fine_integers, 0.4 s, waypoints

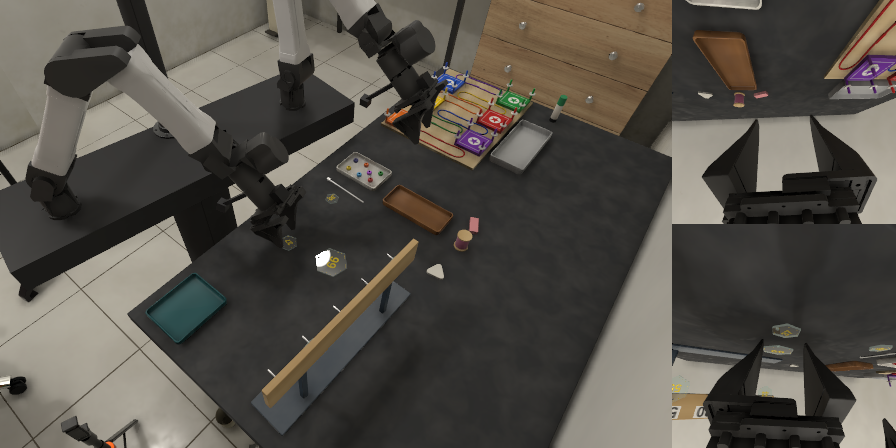R 366 42 789, 59 28 -75, -44 90 0, 54. L 402 419 911, 67 24 -70, -34 94 0, 69. Camera 891 -282 1547, -48 43 -76, 65 76 2
36625,4157,78905,-5456,23735,2008,5400,40196,41900,91062,-4122,23182,1715,6882

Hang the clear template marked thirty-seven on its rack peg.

36726,4182,77335,-5464,23706,2013,5400,40201,41910,91052,-4122,23182,1715,6882
